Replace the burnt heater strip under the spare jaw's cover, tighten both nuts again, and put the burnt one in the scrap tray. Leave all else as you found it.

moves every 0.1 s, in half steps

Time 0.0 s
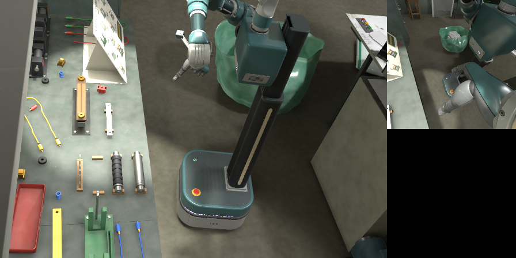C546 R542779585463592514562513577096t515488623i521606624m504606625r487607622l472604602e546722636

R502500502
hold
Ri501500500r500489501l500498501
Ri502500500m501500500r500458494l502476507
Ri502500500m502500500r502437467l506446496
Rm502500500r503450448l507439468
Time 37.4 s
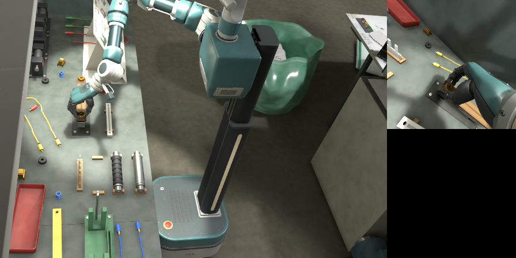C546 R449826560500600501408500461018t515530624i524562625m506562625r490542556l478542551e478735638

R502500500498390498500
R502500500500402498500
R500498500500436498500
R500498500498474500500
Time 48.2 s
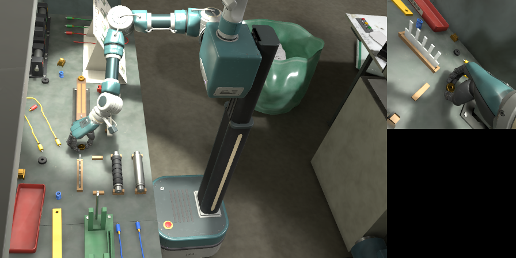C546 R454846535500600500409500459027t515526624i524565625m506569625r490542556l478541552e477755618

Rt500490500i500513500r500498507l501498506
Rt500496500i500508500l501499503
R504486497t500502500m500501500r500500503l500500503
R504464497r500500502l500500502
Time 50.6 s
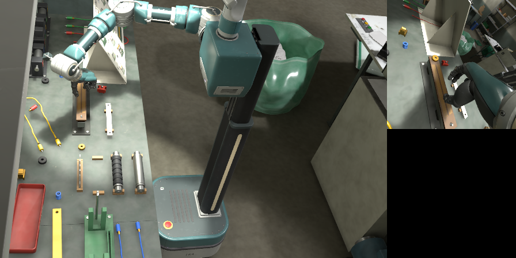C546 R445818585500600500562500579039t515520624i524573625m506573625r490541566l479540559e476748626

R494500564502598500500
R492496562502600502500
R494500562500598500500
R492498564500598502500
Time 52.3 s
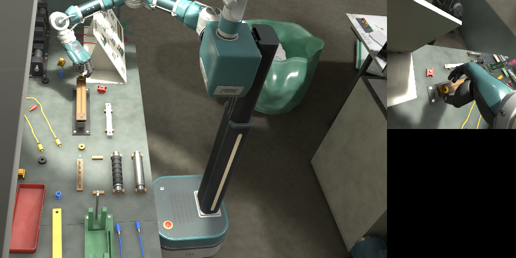C546 R440818613500600500583500444039t515520624i524573625m506573625r490541566l479540559e485747661

R497534496500500498500t500508499i500497500m500496499r500500498l500500499e491518479
R498542498t500502500i500499500m500499500r500499500l500499500e490520477
R500532498t500508499i500496500m500496499r500500498l500500499
R504518499t500497501i500501501m500501501r500500501l500500501
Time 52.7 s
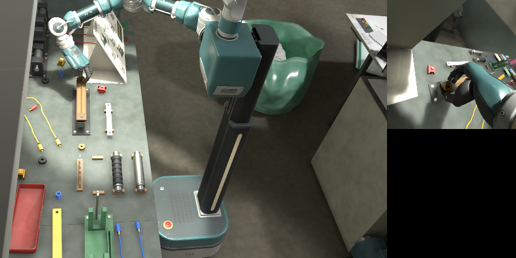C546 R439824613501600500583499444032t515524624i524571625m506571625r490540566l479539559e484750658

Ri500501500l500500501
Ri500502500
R502498498m500501500
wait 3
Rt500506500i500495500m500495500
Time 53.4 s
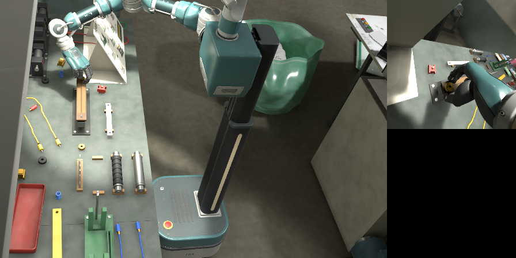C546 R439826613501600500583500444035t515522625i524572625m506572625r490540566l479539560e484751657

hold
R502498498t500506500i500495500m500495500
Rt500505500i500495500m500495500
Rt500505500i500495500m500495500
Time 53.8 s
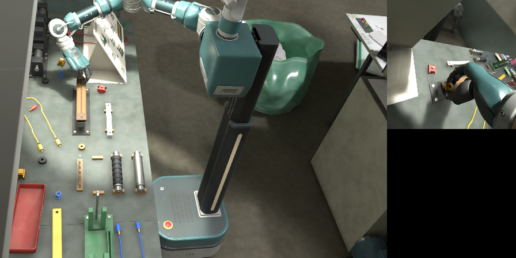C546 R439826613501600500583500444023t515529625i524566625m506566626r490540566l479539560e484751657

Rt500505500i500495500m500495500
Rt500504499i500498500m500498499
Rt500512496i499496498m500495497r500500498l500500498
Rt501518493i499493497m500492496r500500497l501500497
Rt501519493i499491497
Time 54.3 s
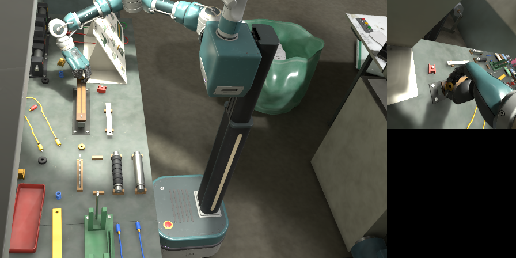C546 R439826613501600500583500444018t515531624i524564625m506564625r490540564l479539557e484751657

R504498497500488500500m499491497r500500497l501501497
R504498499500468500500r500500497
R504498499500438500500l500500498
R502498500500410500500r500500497l500500498
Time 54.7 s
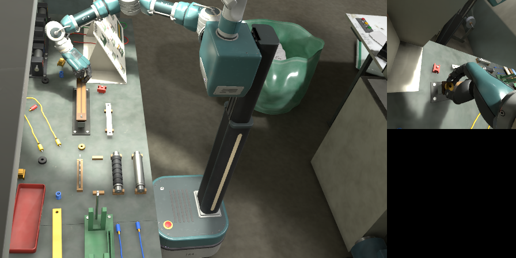C546 R439826613500600500596500471017t515531624i524564625m505564625r491540561l479540555e482751653

R502496498500394500500
R502496498500388500500r499500497l500501498
R502496500500386500500
R500496500500386500500e492470473
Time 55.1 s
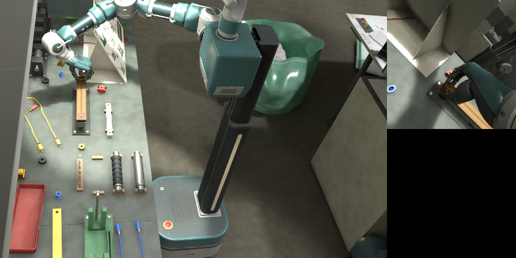C546 R439826612500600500588500547017t515532624i524564625m505564625r490540558l479541552e479749642

R500496500500388500500i498491497m501491496r500501499l500501499
R500496500500388500500
R500496500500388502500
R498496500500386502500t503518495r500501499
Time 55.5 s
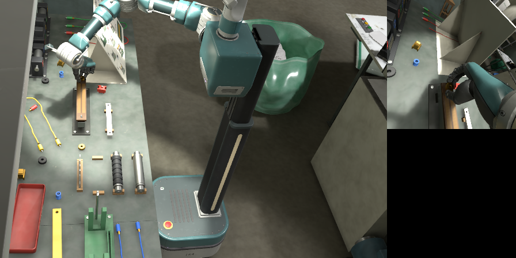C546 R439826612500600500528500596018t514531624i524563625m506564625r490541557l478542552e479742643

R498496500500386500500
R500496498500386500500
R500498498500388500500t505520493i499494498r500501499l500500499e524480561
R500498498498388500500e536500585
